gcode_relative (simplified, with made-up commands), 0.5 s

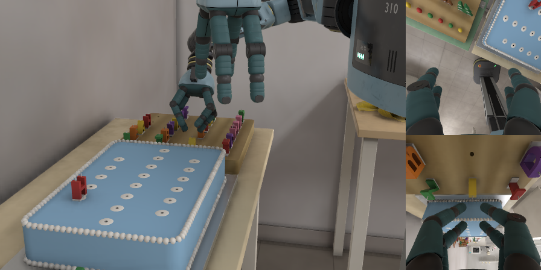R 397 -310 963, 24 54 -81, -92 40 0, 22, tips 18 -19 131, 19 19 131, -19 19 131, -19 -19 131. L 452 224 1185, 0 0 -100, 0 -100 0, 112, tips 19 66 131, 19 -66 131, -19 -66 131, -19 66 131. Base. Camera 603 815 1314, -19 -93 -31, -98 20 1

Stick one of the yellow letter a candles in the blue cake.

T1 G91 G1 X0.7 Y2.3 Z-0.7 A0.0 B0.0 C0.0 S21.9
